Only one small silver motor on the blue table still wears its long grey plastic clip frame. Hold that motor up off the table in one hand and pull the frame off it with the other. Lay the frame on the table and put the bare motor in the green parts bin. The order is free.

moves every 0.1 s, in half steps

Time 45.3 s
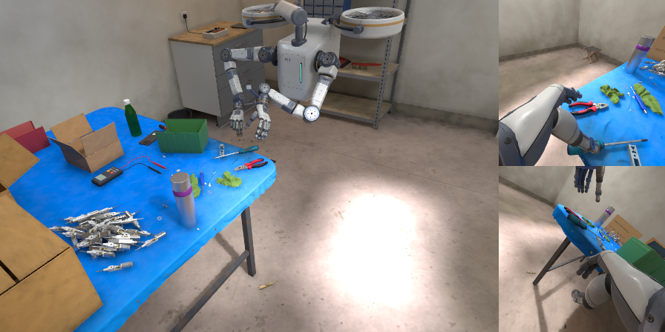C534 R471733676497594466490466406031t515524624i523569625m506569625r490540566l479539559e460642752 L491693605444577469451499587092t515506624i521401625m504398625r487398622l472398604e563685625

L500512507500504490500t500485501i500514501m500513501r500512500e497506510
L498516511502506489500t500488500i500512500m500512500r500511500l501509504e496508518
L499520513501506487500t500487500i500513500m500512500r500512500l501510503e496508518
L499520513500506486500t500488500i500511500m500512500r500512500l500511502e494506516
L499524516501506484500t500495500i500505500m500511500r500511500l500508501e493508517
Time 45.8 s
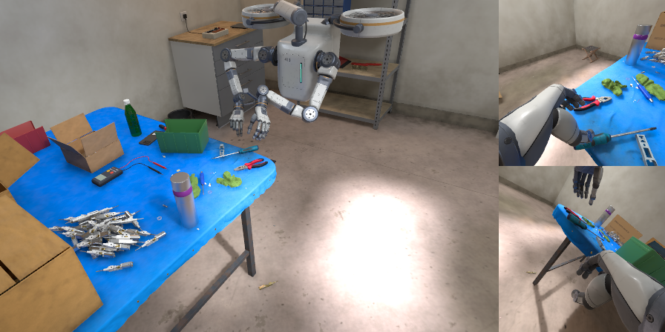C534 R471733676497594466490466406031t515524624i523569625m506569625r490540566l479539559e460642752 L491698608452583472456505590051t515486624i521421625m504418625r487417622l473414609e562687629

L498522514501506484500t500497500i500503500m500505500r500505500l500505500e493506517
L499522513500506483500t500497500i500503500m500501500r500504500l500505500e494504516
L498524514500508483500t501482497i499511499m500503499e493504515
L498524514501508484500t501495499i500504499e493504515
L498522514501506484500t500503500i500497500m500501500e493504515
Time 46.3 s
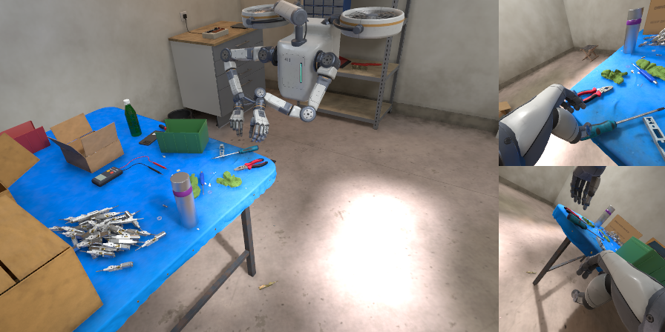C534 R471733676497594466490466406031t515524624i523569625m506569625r490540566l479539559e460642752 L491705612464590475463510592034t516475623i521429625m504424625r487422622l472420609e560688633

L498522514501506484500e492502513
L499522513501506484500e493502510
L498518511501506487500
L499516508500504490500
L500512507500502493500
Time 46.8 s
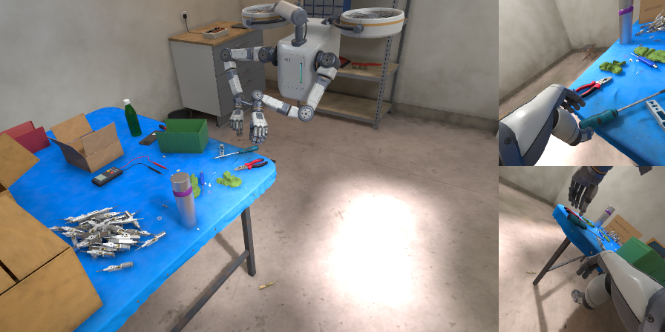C534 R471733676497594466490466406031t515524624i523569625m506569625r490540566l479539559e460642752 L491710615474594477469514594045t515483624i521423625m504423625r487422622l472420609e558689636

L501506504502502496500
hold
L499500498500500500500
hold
hold
hold
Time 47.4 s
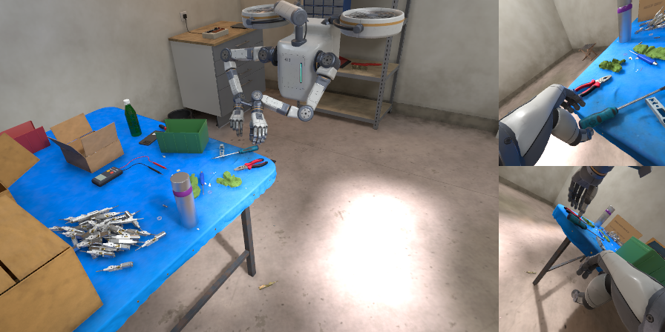C534 R471733676497594466490466406031t515524624i523569625m506569625r490540566l479539559e460642752 L491711615475594478469514594045t515483624i521423625m504423625r487422622l472420609e558689636

L499506498
L495516496e503498493
L493524493500502500500e504494485
L493526490e503492480
L493526490e501492484
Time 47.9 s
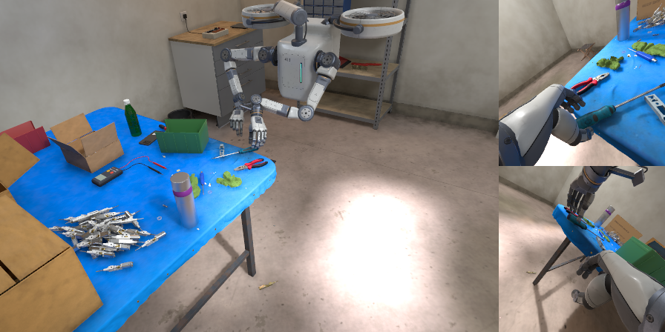C534 R471733676497594466490466406031t515524624i523569625m506569625r490540566l479539559e460642752 L489716614475594478470514594045t515483624i521423625m504423625r487422622l472420609e558687633

L493524493e500494490
L494518495e500496493
L497516495e500496493
L498512497e499494491
L498508497e499494491
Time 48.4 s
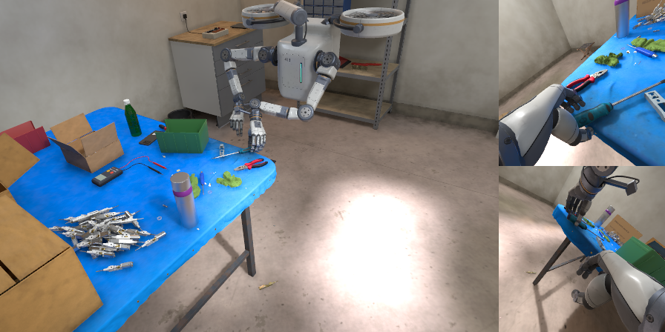C534 R471733676497594466490466406031t515524624i523569625m506569625r490540566l479539559e460642752 L488721612475594478470514594045t515483624i521423625m504423625r487422622l472420609e558686631

L499504498e499496496
Le500500497
hold
L498500501
hold
